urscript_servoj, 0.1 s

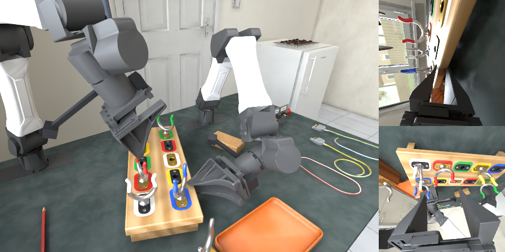R joints 31 12 79 73 66 -55, 355 -81 938, 2 48 -88, -100 1 -1, 75. L joints 15 33 105 10 24 29, 407 35 818, -4 -94 -34, 9 34 -94, 24. Camera 743 -172 1191, -76 44 -48, 50 87 1
servoj([0.5431, 0.2052, 1.3805, 1.2660, 1.1597, -0.9602]) # right
rq_move(1) # right
servoj([0.2649, 0.5821, 1.8317, 0.1755, 0.4122, 0.5127]) # left
rq_move(175) # left

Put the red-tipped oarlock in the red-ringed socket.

servoj([0.5792, 0.2156, 1.4036, 1.2660, 1.1856, -0.9601]) # right
rq_move(209) # left
